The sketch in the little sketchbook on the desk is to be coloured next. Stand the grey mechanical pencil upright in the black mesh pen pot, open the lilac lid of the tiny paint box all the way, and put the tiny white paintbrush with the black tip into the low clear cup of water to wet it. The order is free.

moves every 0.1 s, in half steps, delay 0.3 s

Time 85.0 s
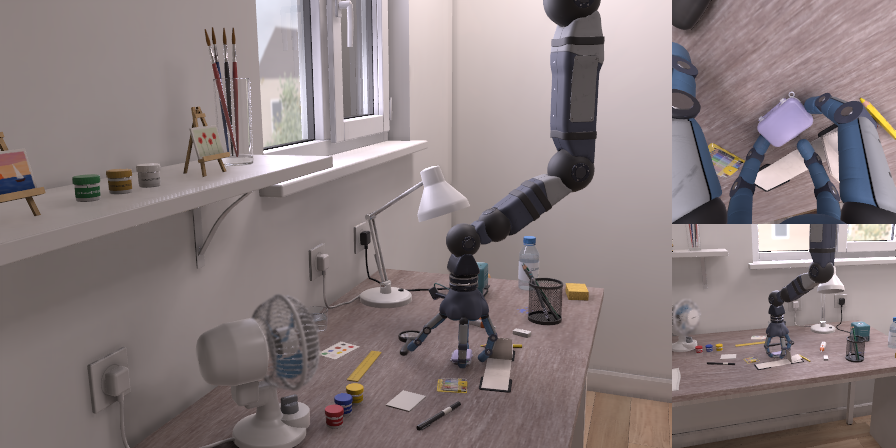C512 R563645591502600499598498480133t500387630i544500648m500535647r469495649e619548600

R497498499497500492500i499500500r493501502
R496498501498500489500i504500500r500501500
Ri506500499
Rr503501498
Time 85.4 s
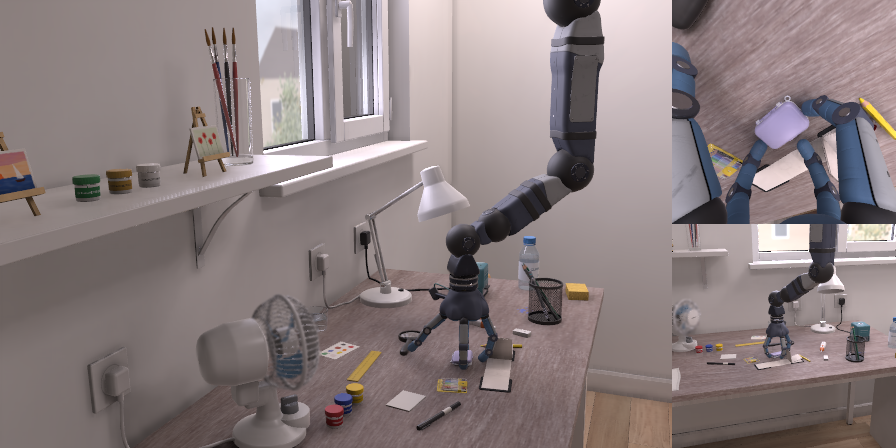C512 R564645591503600499598497480133t500387630i538500648m500535647r457498648e619548600

R502500499499500498500
hold
hold
R503500498502502503500
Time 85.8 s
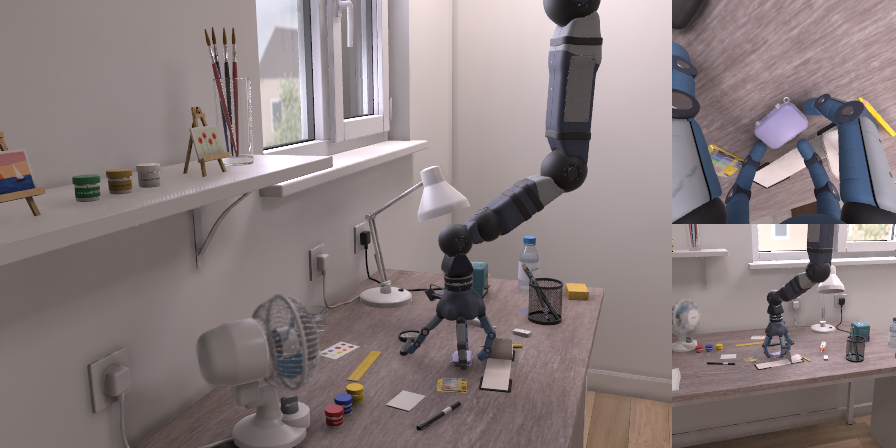C512 R563645591507600498598492480133t500387630i542500647m500535647r457499648e616548600

R505502497503504508500
R508502497502504511500
R504502499504504509500
R503502498
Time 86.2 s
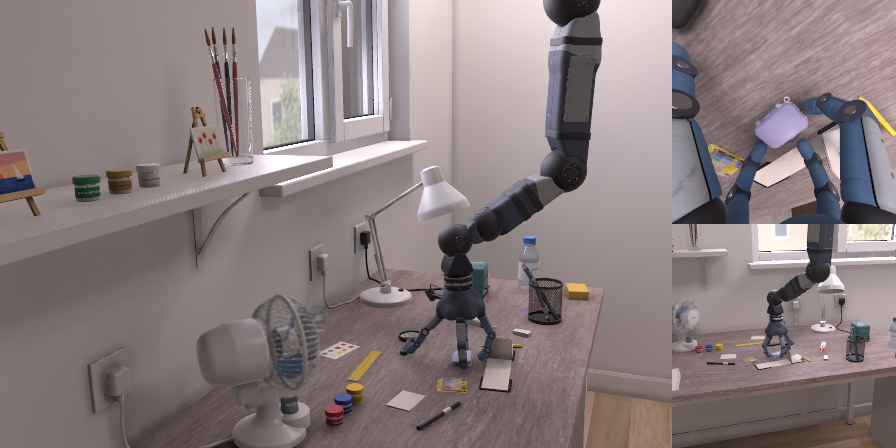C512 R563644591507600498598493480133t500387630i543500647m500535647r457500647e616548600

hold
R500500500498502501500
hold
R500500500500500500500
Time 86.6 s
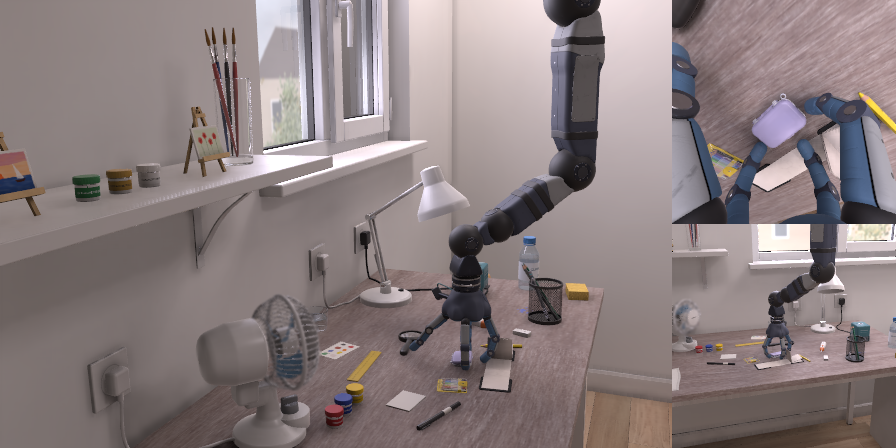C512 R564645591501600500597499477133t500387630i543500647m500535647r457500647e620548601

hold
hold
Ri495500500r506500500
hold
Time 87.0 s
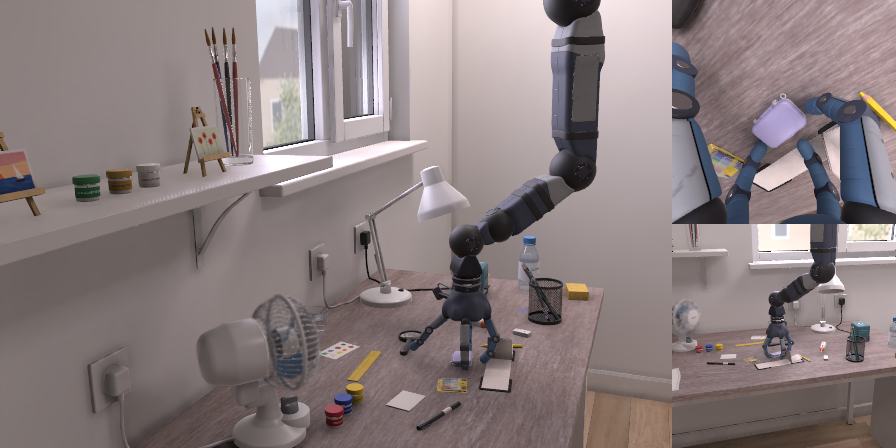C512 R564645591501600500597499476133t500387630i543500647m500535647r457500647e620548601

hold
hold
hold
Ri498500500r501501499
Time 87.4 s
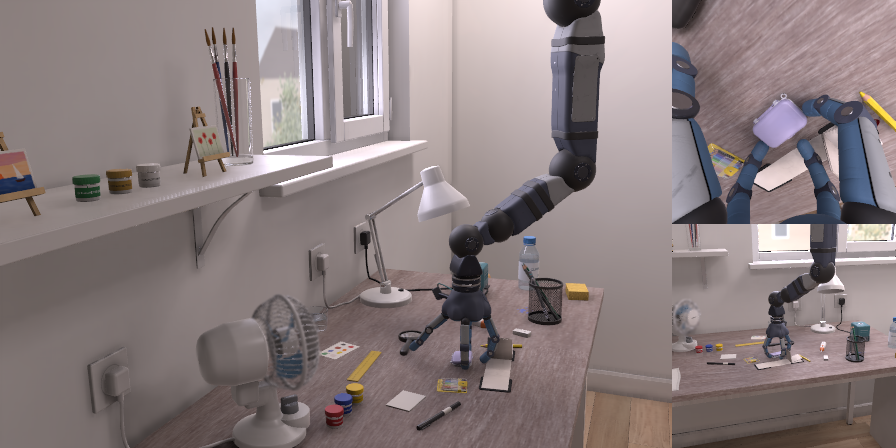C512 R564645591501600500597499477133t500387630i539500647m500535647r462500647e620548601

Ri496501500r502501499
hold
Ri495501499r503501499
Rr503500499
Ri496500498r504499499
Ri496499498
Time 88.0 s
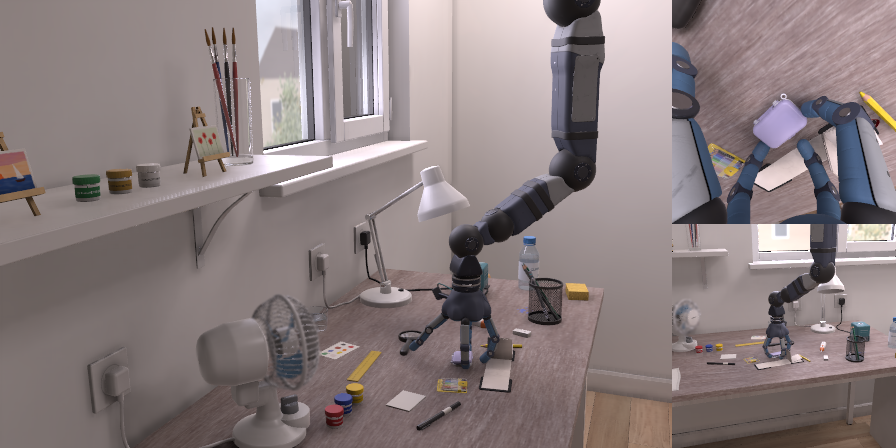C512 R564645591501600500597499477133t500387630i537500647m500535647r462500646e620548601

Ri497498498r505498500
hold
R500498500499500496500
R498496501498500489500
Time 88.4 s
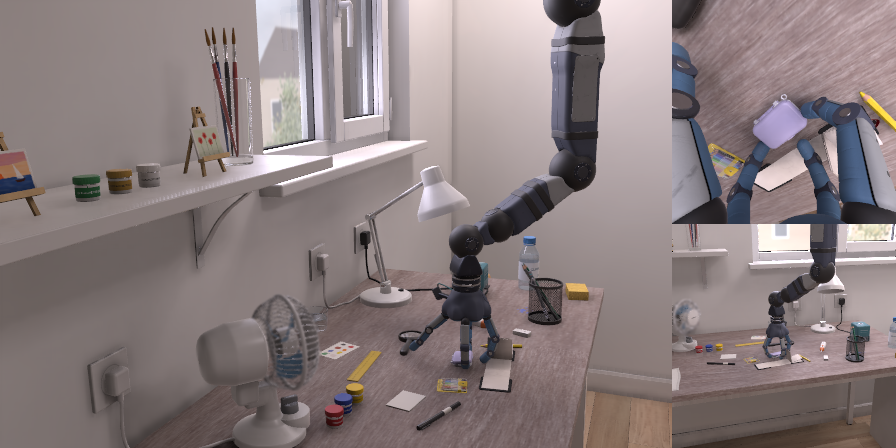C512 R564645591501600500597499477133t500387630i537501646m500535647r462500646e620548601

R496496501496500486500
R496496501496500486500
R496494501497500485500
R497494502497500485500
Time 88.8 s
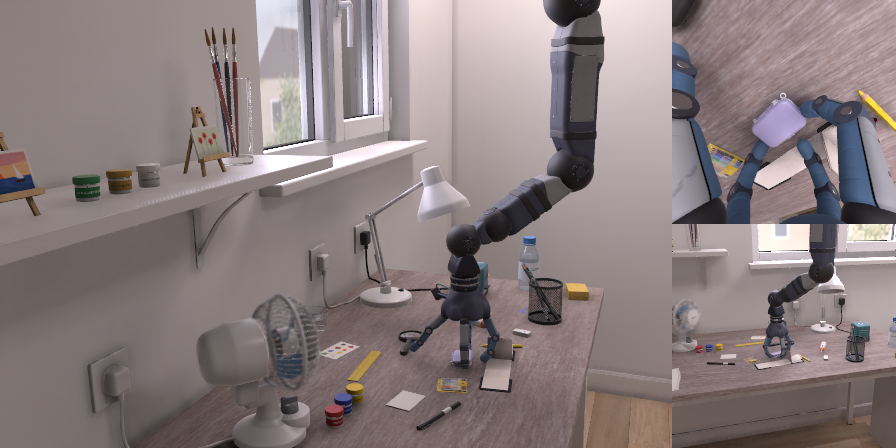C512 R564645591505600499597495477133t500387630i537499646m500535647r463499647e618548600

R497496502496500486500
R497496502496500486500
R496496501498500489500
hold
